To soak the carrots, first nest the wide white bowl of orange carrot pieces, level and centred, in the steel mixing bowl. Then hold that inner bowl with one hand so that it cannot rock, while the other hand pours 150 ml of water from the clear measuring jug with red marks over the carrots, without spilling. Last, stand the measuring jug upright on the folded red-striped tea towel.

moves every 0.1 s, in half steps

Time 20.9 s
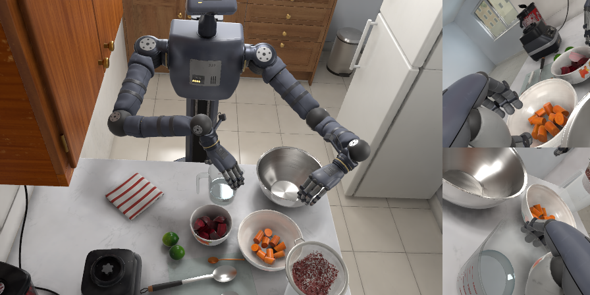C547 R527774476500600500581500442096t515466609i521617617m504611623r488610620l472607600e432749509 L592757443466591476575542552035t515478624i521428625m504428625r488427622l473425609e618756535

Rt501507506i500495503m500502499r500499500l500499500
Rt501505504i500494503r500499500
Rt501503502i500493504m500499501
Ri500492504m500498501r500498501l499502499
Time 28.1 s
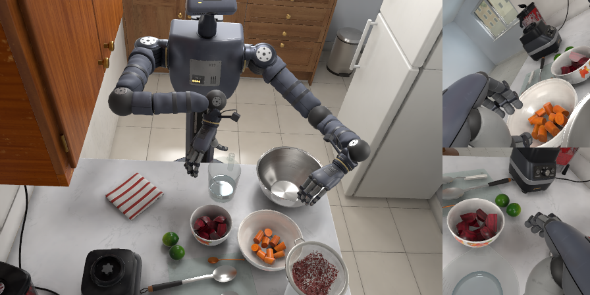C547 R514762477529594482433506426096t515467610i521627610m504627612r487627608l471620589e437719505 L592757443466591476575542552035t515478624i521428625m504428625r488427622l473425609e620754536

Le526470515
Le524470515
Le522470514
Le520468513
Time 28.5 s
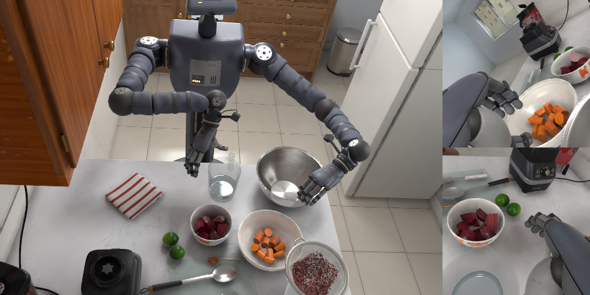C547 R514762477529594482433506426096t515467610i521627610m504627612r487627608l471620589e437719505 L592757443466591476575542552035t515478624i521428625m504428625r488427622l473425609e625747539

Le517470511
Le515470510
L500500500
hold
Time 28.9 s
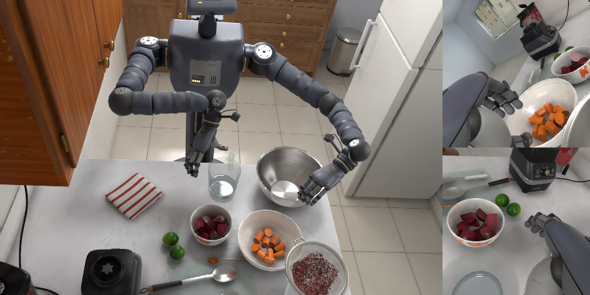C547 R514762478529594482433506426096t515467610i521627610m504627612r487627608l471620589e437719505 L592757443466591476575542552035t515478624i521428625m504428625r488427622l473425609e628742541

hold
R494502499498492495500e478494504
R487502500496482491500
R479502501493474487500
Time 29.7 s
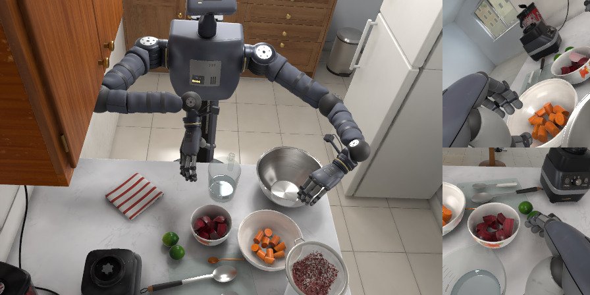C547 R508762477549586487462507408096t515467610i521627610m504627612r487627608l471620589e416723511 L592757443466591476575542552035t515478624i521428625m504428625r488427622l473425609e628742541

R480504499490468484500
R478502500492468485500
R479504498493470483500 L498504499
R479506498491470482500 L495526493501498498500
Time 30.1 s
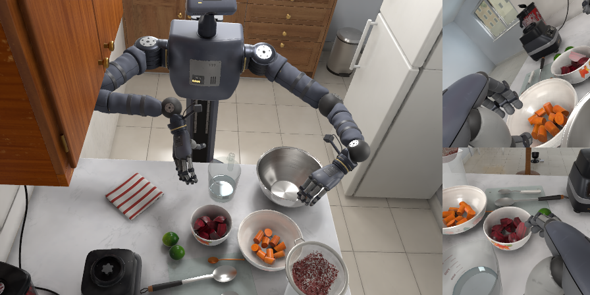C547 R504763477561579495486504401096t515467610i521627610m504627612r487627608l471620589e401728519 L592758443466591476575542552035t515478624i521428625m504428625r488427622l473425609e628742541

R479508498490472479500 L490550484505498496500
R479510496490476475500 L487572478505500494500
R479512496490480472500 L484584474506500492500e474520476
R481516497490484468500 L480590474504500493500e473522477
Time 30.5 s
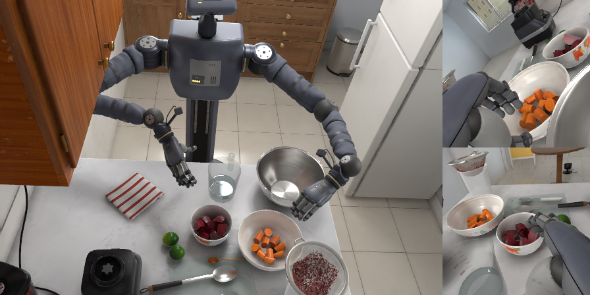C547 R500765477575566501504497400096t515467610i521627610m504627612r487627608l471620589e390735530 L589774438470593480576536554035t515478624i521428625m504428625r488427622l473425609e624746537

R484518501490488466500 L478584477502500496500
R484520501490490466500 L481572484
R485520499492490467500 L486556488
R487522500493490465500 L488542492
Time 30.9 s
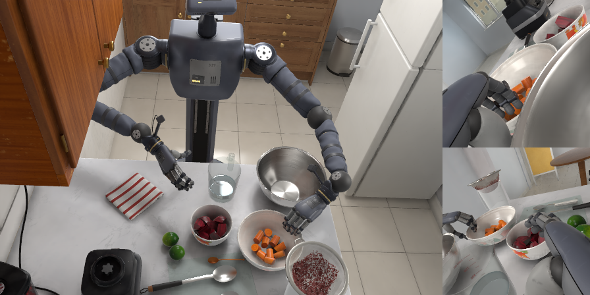C547 R497769477589545504510489401096t515467610i521627610m504627612r487627608l471620589e384743539 L585789435471594481577535554035t515478624i521428625m504428625r488427622l473425609e618752533

R487520500491490464500 L490532493
R485522499490490466500 L496516495
R485520499492492467500 L498504499
R487518500495492470500e507528508
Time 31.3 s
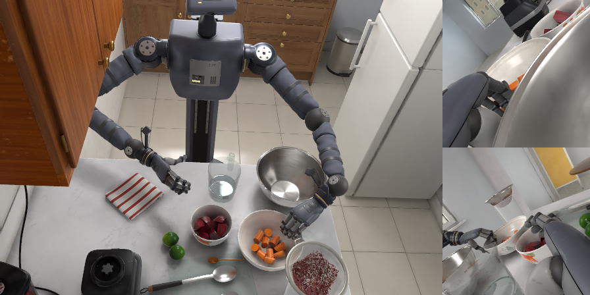C547 R494773477597522509513480403096t515467610i521627610m504627612r487627608l471620589e384754545 L584792434471594480577535554035t515478624i521428625m504428625r488427622l473425609e616754532

R491514500494494477500e507516499
R496506500496496487500e505510498
hold
hold
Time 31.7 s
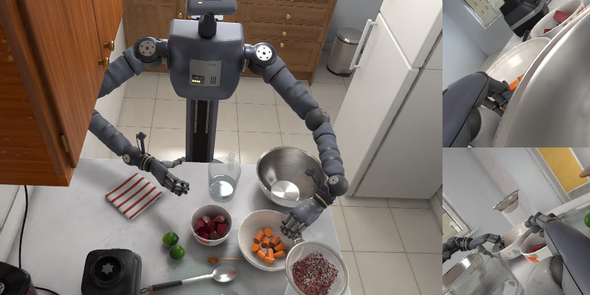C547 R494774477598514511514476404096t515467610i521627610m504627612r487627608l471620589e385756544 L584792434471594480577535554035t515478624i521428625m504428625r488427622l473425609e616754532

hold
Lt500495500i500505500m500505500r500505500l500504500
hold
Lt500495500i500506500m500505500r500505500l500504500
Lt500495500i500506500m500505500r500505500l500505500
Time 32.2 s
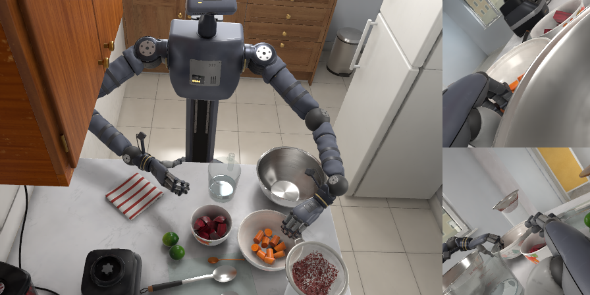C547 R494774477598514511514476404096t515467610i521627610m504627612r487627608l471620589e385756544 L584792434471594480577535554025t515473625i521433626m504433625r488432622l473429609e616754532

Lt500496500i500506500m500505500r500505500l500505500
Lt500496500i500506500m500505500r500505500l500505500
Lt500496500i500506500m500505500r500505500l500506500
Lt500495500i500506500m500505500r500505500l500506500
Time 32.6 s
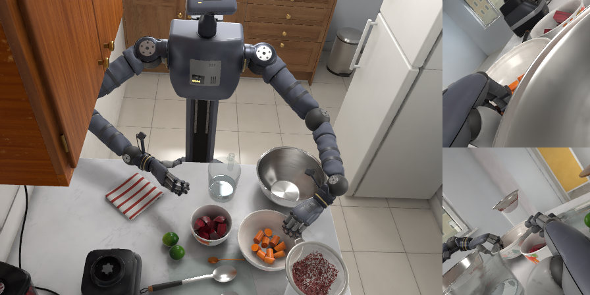C547 R494774477598514511514476404096t515467610i521627610m504627612r487627608l471620589e385756544 L584792434471594480577535554014t515469625i521440626m504439625r488438622l472435610e616754532

Lt500495500i500506500m500505500r500505500l500506500
Lt500495500i500506500m500505500r500505500l500506500
Lt500495500i500506500m500505500r500505500l500506500
Lt500495500m500505500r500505500l500501499
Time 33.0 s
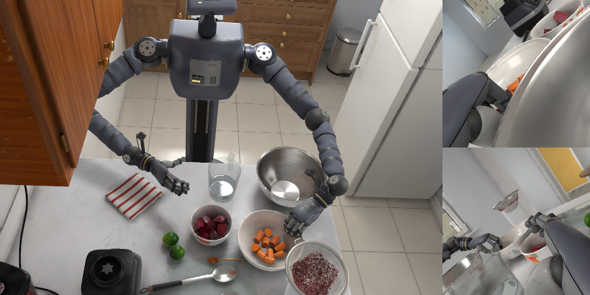C547 R494774477598514511514476404096t515467610i521627610m504627612r487627608l471620589e385756544 L584792434471594480577535554003t515464625i521447626m504445626r488444622l472441610e616754532

Lt500494498i500504498m500501499r500508500l501503499
L502502501t502482493i499509496m500503498r500506499l501504499
Lt503472487i499514493m500505496r501505498l500502499
L502502501501498498500t504470486i499515493m500506497r501507497l500503499
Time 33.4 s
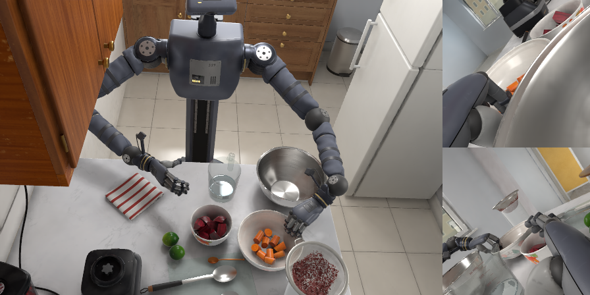C547 R493774477598514511514476404096t515467610i521627610m504627612r487627608l471620589e385756544 L584792434471594480577535553000t515463625i521449625m504448624r487447623l472442609e616754532

Lt503470486i498516493m500506497
Li495515493r501506497l500502500
Lr501506497
Lt504470486
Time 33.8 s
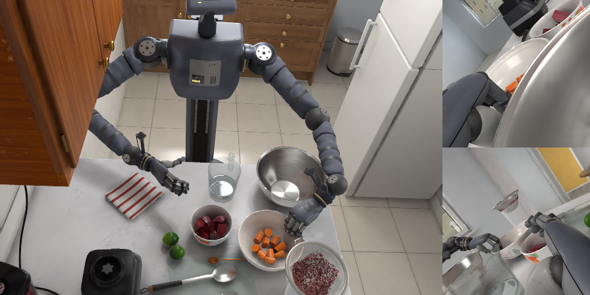C547 R493774477598514511514476404096t515467610i521627610m504627612r487627608l471620589e385756544 L584792434472594480577534554000t515462624i520449625m503448624r487447622l472442609e617754532

hold
L502494501499500502500
L499480506498500504500
L496462512496498507500
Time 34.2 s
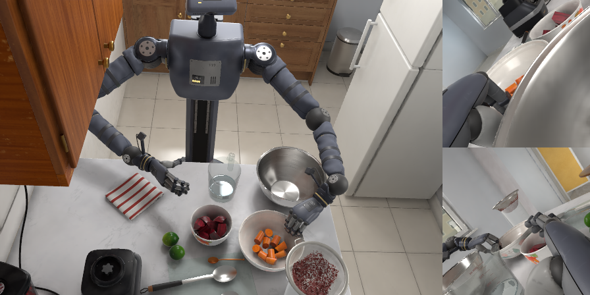C547 R494774476598514511514477404096t515467610i521627610m504627612r487627608l471620589e385756544 L584791435471594480577535553000t515462624i519449625m503449624r487448622l472443609e617754533

L495444518493498510500
L493430528491500513500i500517492l499502500e535488533
L493424535490500515500e538486540
L493418539486500518500i500518492m501504498r501502499l501502500e537492546
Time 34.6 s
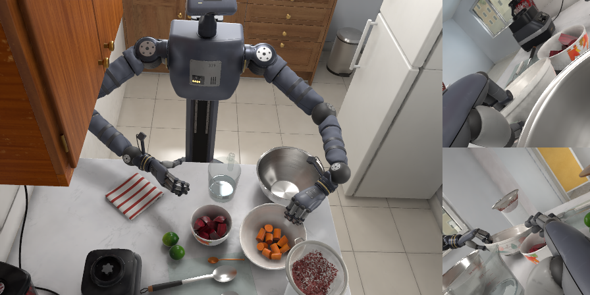C547 R494774476598514511514477404096t515467610i521627610m504627612r487627608l471620589e385756544 L583779440464590476574543552000t518463625i522448625m504450623r487451621l471444609e624752540

L494412542485500521500t500469486m501502499l502503499e535494549
L496420543486500520500e532494548
L496432538486500518500e526496542
L499452529488500514500e518500531
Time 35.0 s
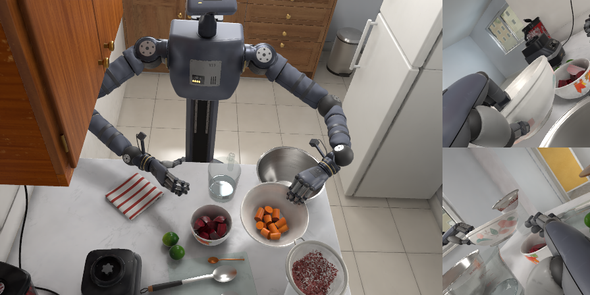C547 R494774477598514511514476404096t515467610i521627610m504627612r487627608l471620589e385756544 L581763448454583468568556548000t518463625i517448625m504450623r488452620l473446609e631750549

L500474513493500510500e508502515
Lt499470486m500501499l499500500e500504504
hold
hold
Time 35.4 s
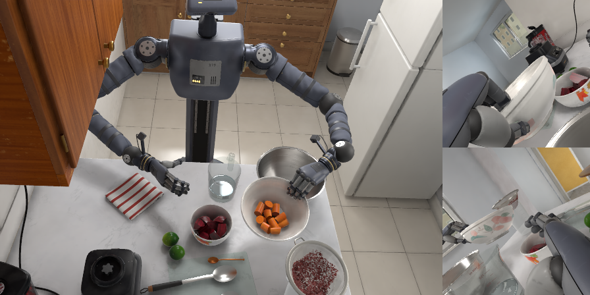C547 R494774476598514511514477404096t515467610i521627610m504627612r487627608l471620589e385756544 L581760449452581467566558547000t517463625i517448625m504450623r488452620l473446609e632749551

L507482530493496496500t498470486l500501500
L516468560488492489500
L525460583485490486500
L526460594487488486500
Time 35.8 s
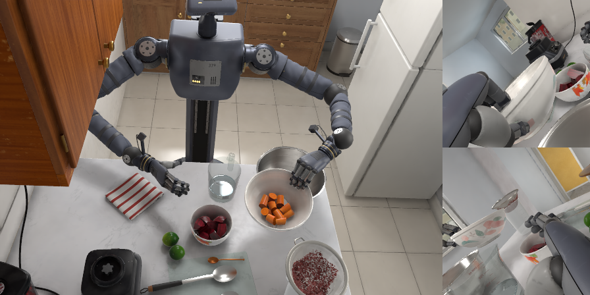C547 R494774476598514511514477404096t515467610i521627610m504627612r487627608l471620589e385756544 L585756460461583460569555548000t517463625i517448625m504450623r488452621l472446609e639743564

L524470598490486493500t497470486i503518493m500501500
L523482595493486496500
L522490592494486499500e502364611
L527492592496484500500t496469486i502517493r500502499l500502499e487406605
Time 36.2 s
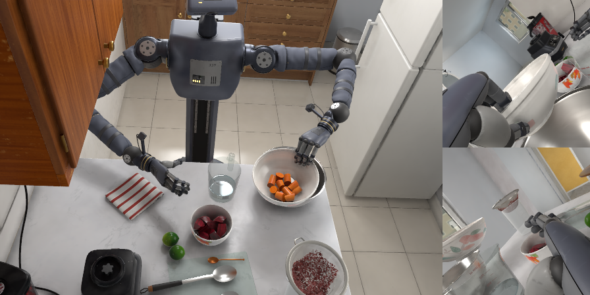C547 R494774477598514511514476404096t515467610i521627610m504627612r487627608l471620589e385756544 L590753481471584454567552553000t517464625i518449625m504450624r488451621l473445609e644716589

L532492595496480503500e478454613
L531496594498482504500e474482612
L526508585505486498500e472488598
L518520570513488491500m500504498e474482565
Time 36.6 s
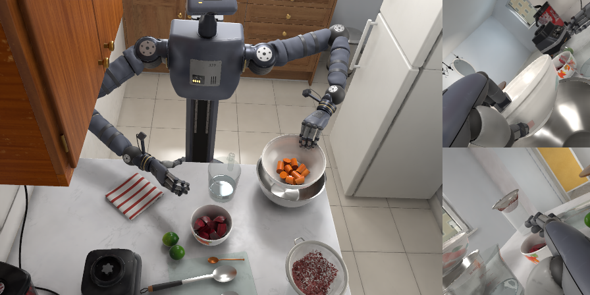C547 R494774477598514511514476404096t515467610i521627610m504627612r487627608l471620589e385756544 L597754501479586453560549563000t515464625i517449625m504450624r488451621l472445609e638707612

L508534538521494486500e486470518
L498542508524498483500e500466473
L496548494524500483500e508474450
L497548492519500485500
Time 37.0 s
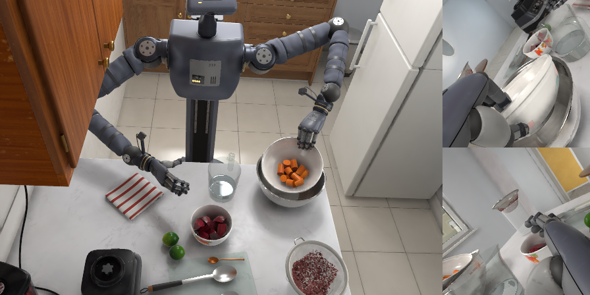C547 R494774476598514511514477404096t515467610i521627610m504627612r487627608l471620589e385756544 L599764506492595470563528572000t515464625i517449625m504451624r488451621l472445609e637700609

L497540496512500490500
L497528501505500496500t496469485
L496518500499500497500
L496514500
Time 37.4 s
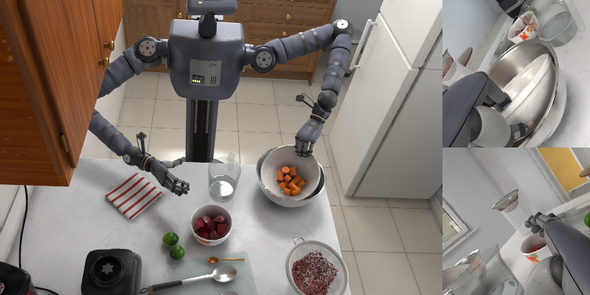C547 R494774477598514511514476404096t515467610i521627610m504627612r487627608l471620589e385756544 L599773505498598478565518574000t515464625i517449625m504451624r488451621l472445609e638697601

hold
L497498501
hold
L496496503495500502500
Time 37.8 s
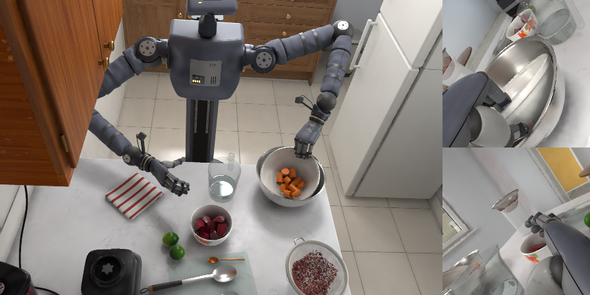C547 R494774477598514511514477404096t515467610i521627610m504627612r487627608l471620589e385756544 L599774505499598478565517574000t515464625i517449625m504451624r488451621l472445609e638697601

hold
L497494501
L498498499497500501500t498477491i503514495m501502499
L495498497t498492497i501505498m500501499r500501500l500501500
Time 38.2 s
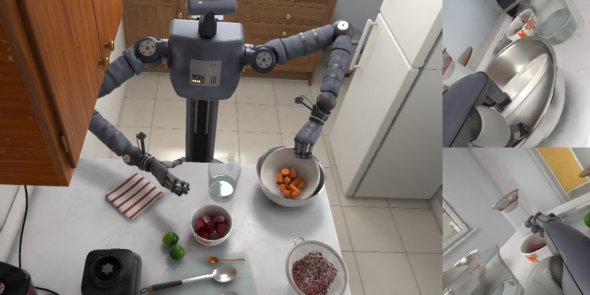C547 R494774477598514511514476404096t515467610i521627610m504627612r487627608l471620589e385756544 L599775505499598478564518574000t515464625i518449625m504450624r488451621l472445609e639697600

L491494495t500501500i499500500m500499500r500499500l500499500
L491492495t500501500i497498500m499497500r500497500l499498500
L493494496t500502499i499496500m500496500r500496500l500496500
L495490497t500502499i499495500m500495500r500495500l500495500
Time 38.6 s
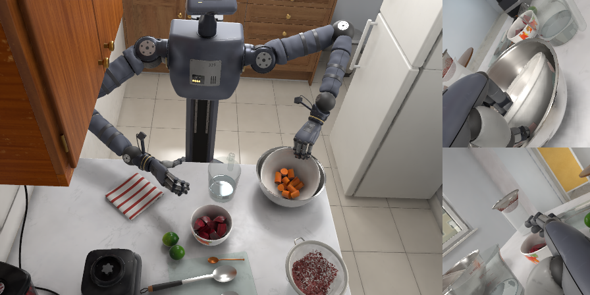C547 R494774477598514511514476404096t515467610i521627610m504627612r487627608l471620589e385756544 L598774504498597477564519574007t515469625i517447625m504448623r488449621l472443609e639697599

L496484498t500503499i500488501m500490501r500489501l500493500
L498478499500500500500t500501499i501491501r500492500l500493500
L500474500i503494500r500492501
L500472500t500497499m500497501
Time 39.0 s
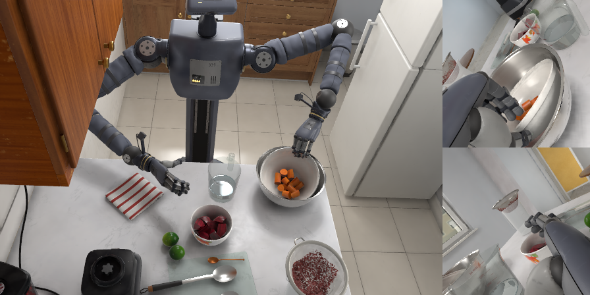C547 R494774477598514511514476404096t515467610i521627610m504627612r487627608l471620589e385756544 L597769504498597477565519574021t515474625i518437626m504439624r488439621l472435609e638696601

L500472500i503500499
L500472500t499496499
L500472500t500497500e494488508
L500482500e494490504
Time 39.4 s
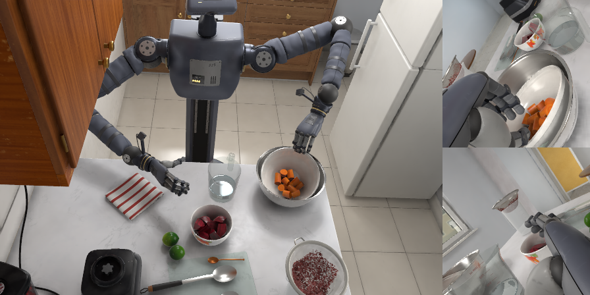C547 R494774477598514511514476404096t515467610i521627610m504627612r487627608l471620589e385756544 L597763504498597477564519574018t515471624i521437625m504437625r488437622l472435609e637694603

hold
hold
hold
L503500508503494504500t500509500i500491500m500490500r500491500l500491500
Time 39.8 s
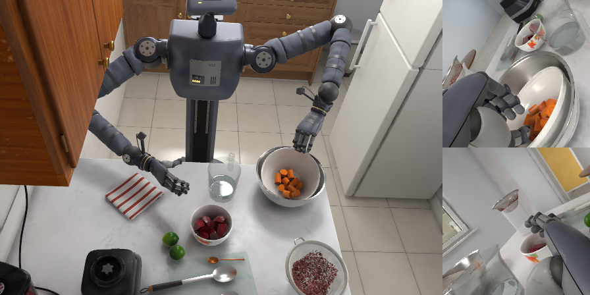C547 R494774477598514511514476404096t515467610i521627610m504627612r487627608l471620589e385756544 L597762504498597477565519574017t515470624i521437625m504437625r488437622l472435609e636694603

L503500520504486506500t500516500i500483500m500487500r500484500l500488500
L506498528505480507500m500487500l500488500
L506498532505476507500m500491500r500491500l500491500
L508500533507476508500l500494500
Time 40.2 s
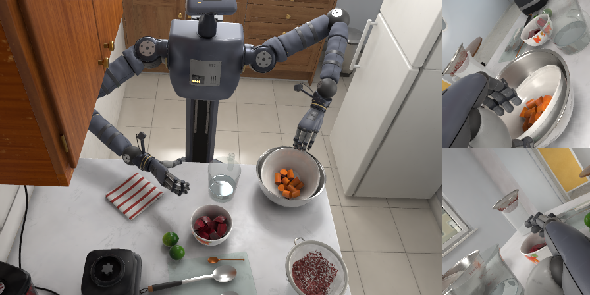C547 R494774477598514511514476404096t515467610i521627610m504627612r487627608l471620589e385756544 L598762510496598480552519583047t515484624i521421625m504423625r488422622l472421609e632688609

L507500530507476508500
L507500526505478507500
L506504523504484505500
L503518513503492504500
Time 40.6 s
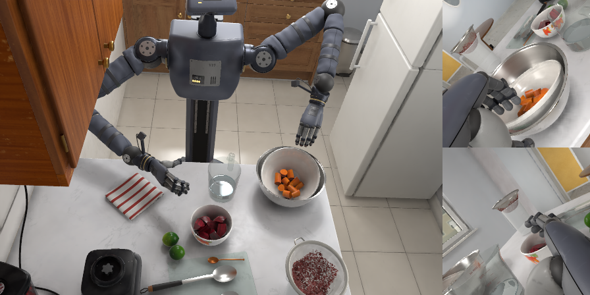C547 R494774477598514511514476404096t515467610i521627610m504627612r487627608l471620589e385756544 L600763516494598483538518591050t515485624i521420625m504421625r488421622l472418609e627682613

L500534504
L500534500
L501526498
L500522500
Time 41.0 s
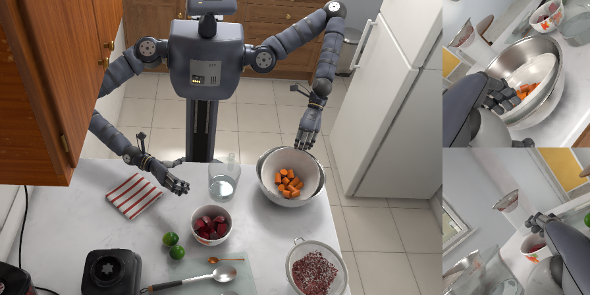C547 R494774477598514511514476404096t515467610i521627610m504627612r487627608l471620589e385756544 L600769516493598484536518591050t515485624i521420625m504421625r488421622l472418609e629683610

L499524502
L499528502
L500526500m501500500
L501524498
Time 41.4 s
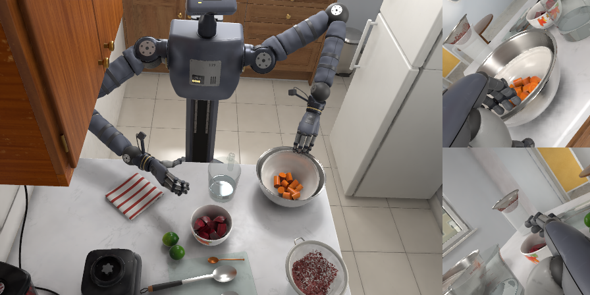C547 R494774477598514511514476404096t515467610i521627610m504627612r487627608l471620589e385756544 L600775516493598484537518591050t515486624i521420625m504420625r488421622l472418609e631684607

L501522498
L500522500
L499520497
L499518497
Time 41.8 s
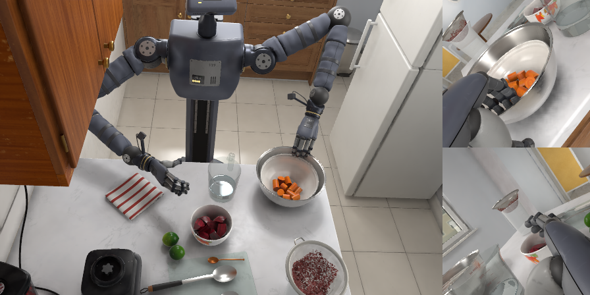C547 R494774477598514511514476404096t515467610i521627610m504627612r487627608l471620589e385756544 L600779516493598483537518591050t515486624i521420625m505421625r488421622l472418609e632685603

L500518500m499500501
L500516500
L500516500
Lm500500502
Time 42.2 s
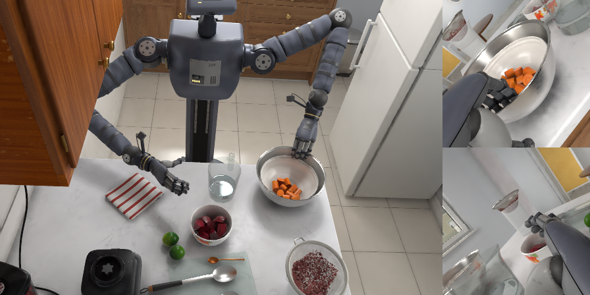C547 R493774477598514511514476404096t515467610i521627610m504627612r487627608l471620589e385756544 L599782515493598483536519591050t515486624i521420625m504420625r488421622l472418609e633686600

L502506501
L502494501
L500486500
L500488500
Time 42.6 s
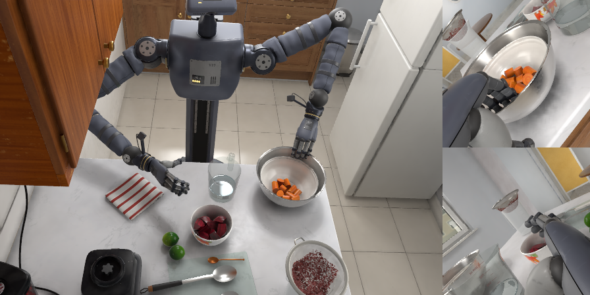C547 R494774477598514511514476404096t515467610i521627610m504627612r487627608l471620589e385756544 L599781515493598483537518591050t515486624i521420625m504421626r488421622l472418609e633685601

Lm500500499
hold
hold
L493502483t500496500i500504500m500505500r500504500l500504500
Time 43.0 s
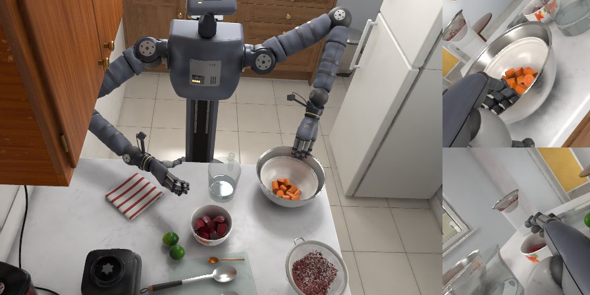C547 R494774477598514511514476404096t515467610i521627610m504627612r487627608l471620589e385756544 L599780515493598484536518591050t515486624i521420625m504421625r488421622l472418609e632685601

L486506470t500495500i500505500r500505500l500505500
L484516469m500505500r500505500l500505500
L488522476t500496500i500505500m500505500r500506500l500505500
L494520490t500496500i500504500m500505500r500506500l500505500
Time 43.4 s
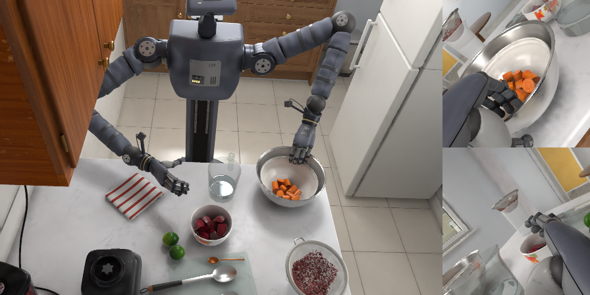C547 R493774476598514511514477404096t515467610i521627610m504627612r487627608l471620589e385756544 L596784509493598484537517591038t515480624i521427625m504428625r488427622l472424609e632682588

L498512499i500504500m500505500r500506500l500505500
Lt500497500i500504500m500505500r500506500l500505500
L500502500t500497500i500504500m500505500r500506500l500505500
Lt500496500i500504500m500505500r500506500l500505500
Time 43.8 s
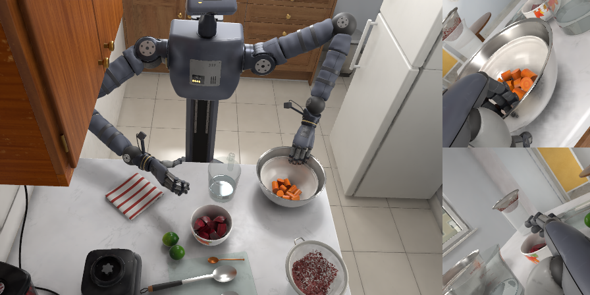C547 R494774477598514511514476404096t515467610i521627610m504627612r487627608l471620589e385756544 L596785509493598484536518591029t515477624i521432625m504434626r488435622l472431609e632682586

L500500500t500496500i500504500m500506500r500506500l500505500
Lt500496500i500504500m500506500r500506500l500505500
Lt500496500i500504500m500506500r500506500l500505500
Lt500496500i500504500m500501499r500501499l500505500
